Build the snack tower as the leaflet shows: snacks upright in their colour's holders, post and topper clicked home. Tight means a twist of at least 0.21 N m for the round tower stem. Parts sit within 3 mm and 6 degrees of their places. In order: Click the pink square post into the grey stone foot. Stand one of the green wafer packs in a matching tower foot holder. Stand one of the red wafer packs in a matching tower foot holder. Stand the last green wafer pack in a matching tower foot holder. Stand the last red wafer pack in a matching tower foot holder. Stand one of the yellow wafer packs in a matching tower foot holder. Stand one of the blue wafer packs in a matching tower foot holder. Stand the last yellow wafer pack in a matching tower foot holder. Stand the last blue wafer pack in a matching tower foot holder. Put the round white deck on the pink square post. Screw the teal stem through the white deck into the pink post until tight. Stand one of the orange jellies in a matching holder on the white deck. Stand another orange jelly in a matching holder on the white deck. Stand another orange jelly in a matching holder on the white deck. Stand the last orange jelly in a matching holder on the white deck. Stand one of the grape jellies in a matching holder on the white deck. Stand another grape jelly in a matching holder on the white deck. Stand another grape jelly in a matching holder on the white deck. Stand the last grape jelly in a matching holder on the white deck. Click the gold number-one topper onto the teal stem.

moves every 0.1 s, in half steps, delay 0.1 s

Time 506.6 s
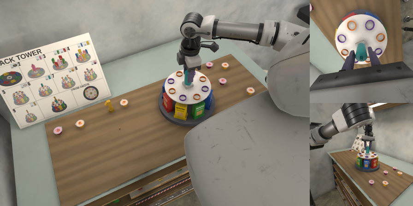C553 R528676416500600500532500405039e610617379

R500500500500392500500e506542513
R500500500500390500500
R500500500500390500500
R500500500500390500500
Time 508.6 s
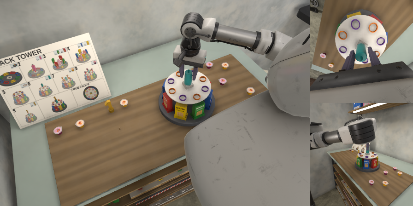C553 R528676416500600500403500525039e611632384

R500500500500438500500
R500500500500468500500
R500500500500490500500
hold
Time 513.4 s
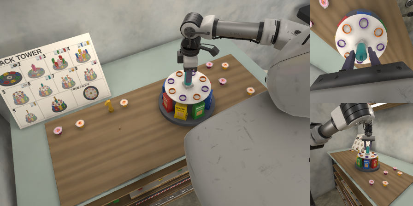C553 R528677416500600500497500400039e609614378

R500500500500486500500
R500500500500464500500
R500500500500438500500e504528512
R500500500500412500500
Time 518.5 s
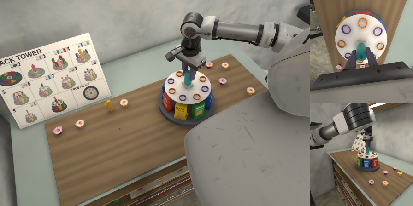C553 R528676416500600500442500581029e610619380

R498500500500612500500
R498500500500610500500e498502502
R496500501500612500500e500504502
R496500501500612500500e500504502
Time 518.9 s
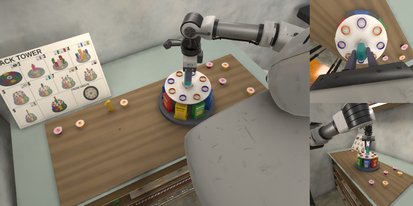C553 R528676416500600500521500598029e610619380

R498500500500610500500e500504502
R498500500500610500500
R498500500500612500500e500498500
R498500502500612500500e500500500
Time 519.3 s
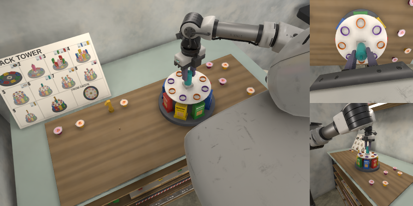C553 R528676416500600500586500551029e610618380

R498500502500610500500e500504502
R498500502500610500500e498502502
R498500502500610500500e500494498
R498500502500610500500e500500500
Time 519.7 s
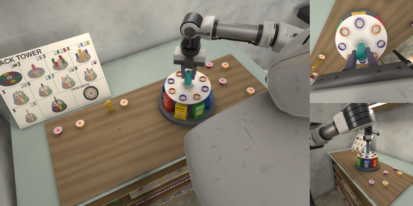C553 R528676416500600500595500470029e610619380

R500500502500608500500e500494498
R500500502500588500500e500504502
R500500500500566500500e503518506
R500500500500538500500
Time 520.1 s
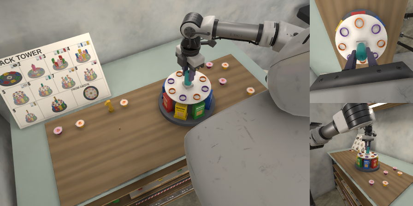C553 R528677416500600500549500413029e610619380

hold
hold
R500500500500502500515
hold
hold
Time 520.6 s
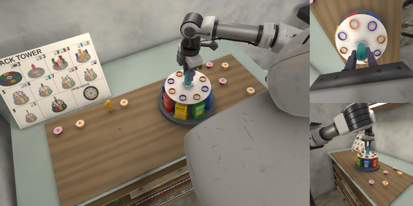C553 R528677416500600500535500406029e610620380

hold
hold
hold
hold
hold
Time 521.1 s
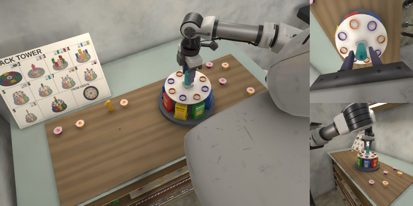C553 R528677416500600500534500406044e610620380

R500484500
R500464500
R500436500500498500500
R504416499500496500510
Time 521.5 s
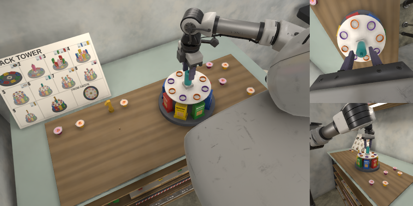C553 R528671416500600500534500406044e610618380

R527422504500494500500
R553448507500490500500
R574498510500488500500
R584544513500488500500e556548466
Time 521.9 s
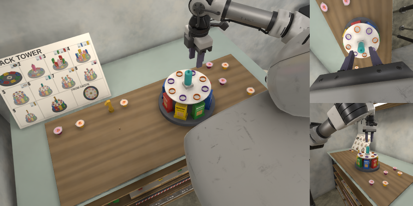C553 R536657417500600500540500408049e612613375

R586566513500490498500
R586570511500490498500
R584568511500488500500
R584568513500488500500
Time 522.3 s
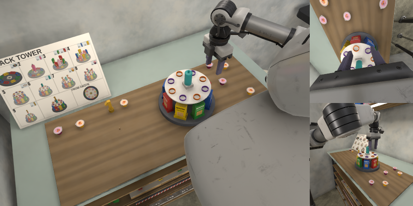C553 R554671419500600500547500412054e624624367

R584568513500490500500
R586568513500490500500
R586566511500490498500
R584566511500490498500
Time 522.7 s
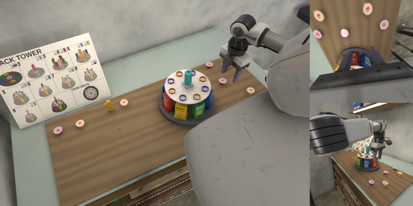C553 R573686422499600499554500416054e633634357

R584568513502488500500
R584566511502488500500
R576560510500492500500
R564552510500492500500e509532479
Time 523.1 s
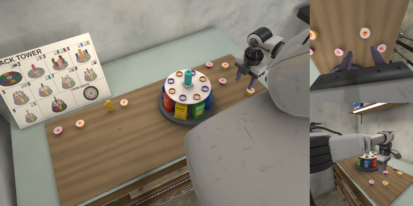C553 R591701424500600500561500421054e638643348

R545536506e506528485
R529522502502498498500e503514492
R512508502
R504502501
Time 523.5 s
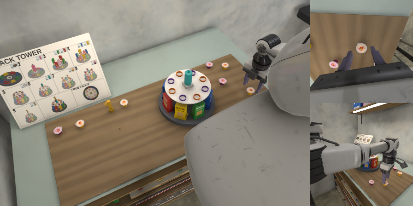C553 R600708425500600500564500423054e640648345

R500500500500500500500
hold
R500502500
R500516500
R498530498
R498532498
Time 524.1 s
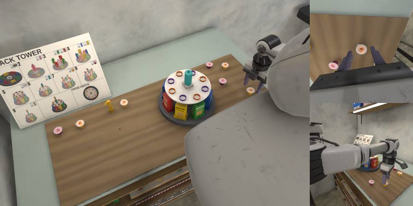C553 R600709425500600500564500423054e640649345

R500524500
R500514500
hold
hold
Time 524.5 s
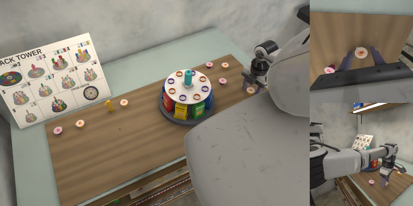C553 R600715425500600500564500423054e640651345

R500500500500500500479
hold
hold
hold
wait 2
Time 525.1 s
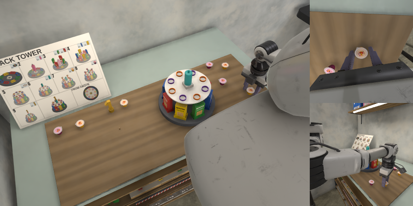C553 R600715425500600500564500423036e640652345

hold
hold
R498484500500500500496
R492468501
R469450498500498500500
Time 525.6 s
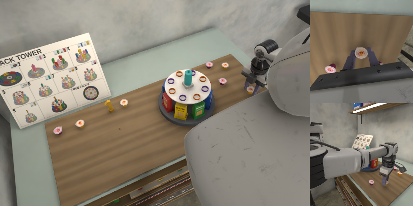C553 R599713425500600500564500423034e640651345

R445438497500496500500
R427434498
R419438497498496500500
R413442496
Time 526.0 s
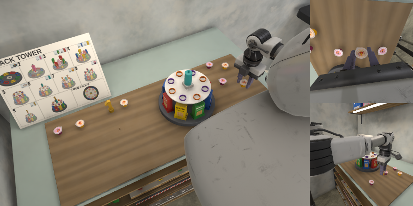C553 R587699425500600500565500424034e638644349

R411446496500496500500
R411446496500496500500
R411448496500496502500e465474553
R409450496500496502500e461478556
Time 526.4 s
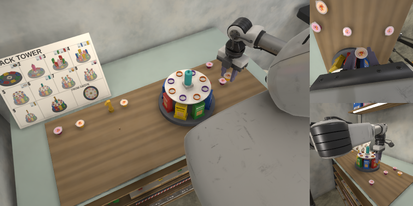C553 R568687424501600500568500426034e632636360

R409454496500496500500
R417468497
R427486498498498502500
R451504498
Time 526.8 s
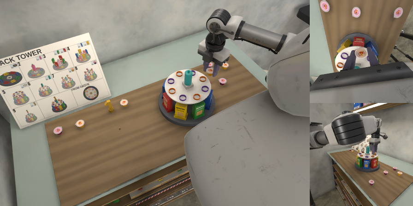C553 R549679423501600500569500428034e623631371

R478514499500498500500
R494512499
hold
hold
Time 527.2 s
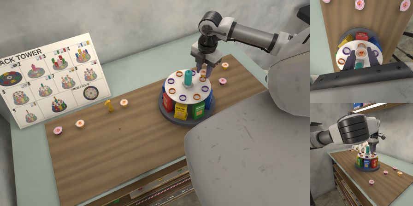C553 R544681423500600500570500429034e619631376

hold
R500506500
R502514500
R502518500
R500516500
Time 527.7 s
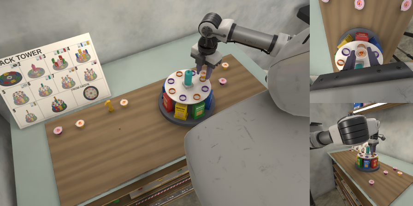C553 R544683423500600500570500429034e620632375

R500512500
R500508500500500500514
hold
hold
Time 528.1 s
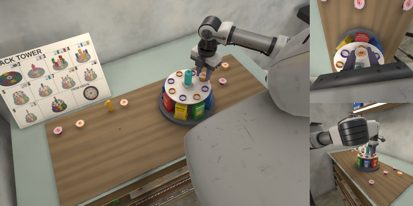C553 R544685423500600500570500429034e620633376

hold
hold
hold
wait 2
R500486500
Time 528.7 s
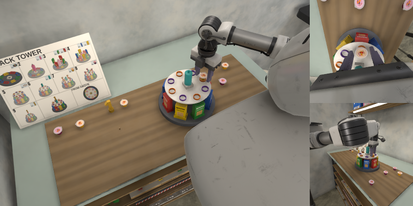C553 R544685423500600500570500429048e620633376

R500470502500500500506
R507446509500498500500
R517436522500496500500
R534470542500494500500
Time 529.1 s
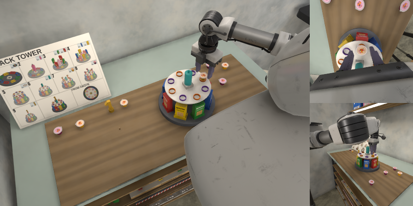C553 R545678424500600500571500429048e619630375

R548516560500492500500
R553546568500494500500
R551554566500494500500
R551558564502492500500e503544508
